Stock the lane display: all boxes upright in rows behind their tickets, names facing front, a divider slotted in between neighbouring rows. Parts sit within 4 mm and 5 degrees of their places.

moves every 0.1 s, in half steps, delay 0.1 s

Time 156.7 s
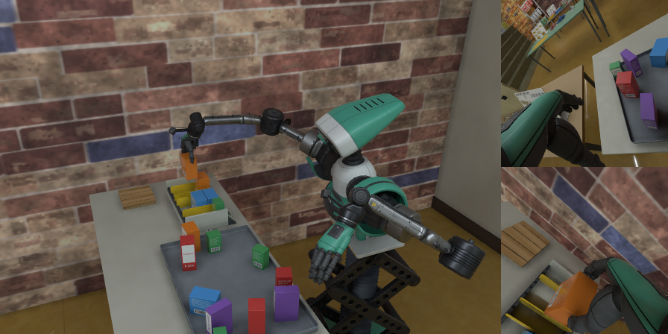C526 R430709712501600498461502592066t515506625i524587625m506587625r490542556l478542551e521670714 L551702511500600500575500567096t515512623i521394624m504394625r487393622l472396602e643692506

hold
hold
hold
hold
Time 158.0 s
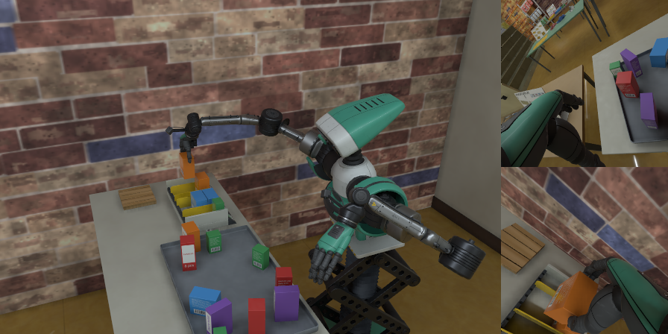C526 R429709713500600500463500593066t515506625i524587625m506587625r490542556l478542551e520670713 L551702511500600500575500567096t515512623i521394624m504394625r487393622l472396602e643692506

R505534496500498500500
R503546500
R504558501t499518499i499491500m500490499
R506564502
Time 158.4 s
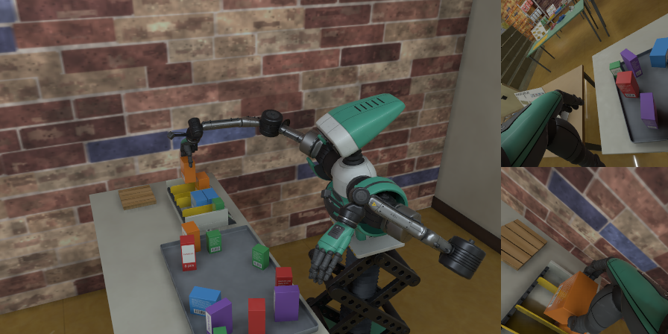C526 R429717713500600500462500592066t515506625i524587625m506587625r490542556l478542551e521674716 L551702511500600500575500567096t515512623i521394624m504394625r487393622l472396602e643692506

R504566501
R504564501
R504556501e501514506
R504546501e500506503
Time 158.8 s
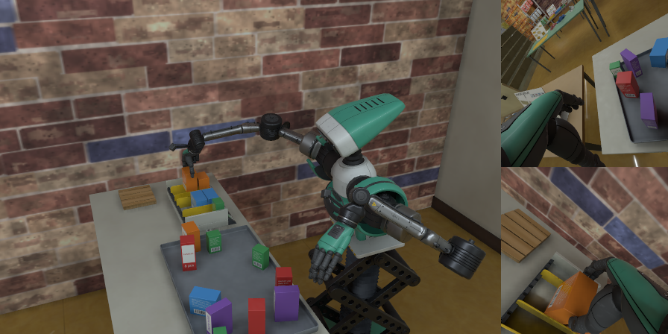C526 R430730713500600500462500592066t514506624i523587626m506587625r490542556l478542551e521678718 L551702511500600500575500567096t515512623i521394624m504394625r487393622l472396602e643692506

R504536501t502518499e497506500
R504528501e500508503
R503516502e500506503
Re499506502
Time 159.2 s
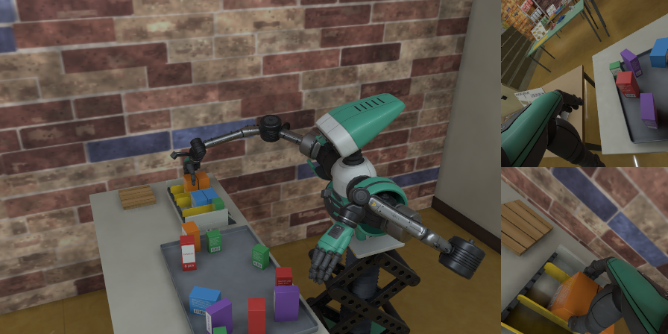C526 R431737713500600500462500592066t515506625i523587626m506587625r490542556l478542551e521679718 L551702511500600500575500567096t515512623i521394624m504394625r487393622l472396602e643691506

R500504500
R500504500
Rt500513500i499493500m500492499
Rt500504500i500498500m500497500
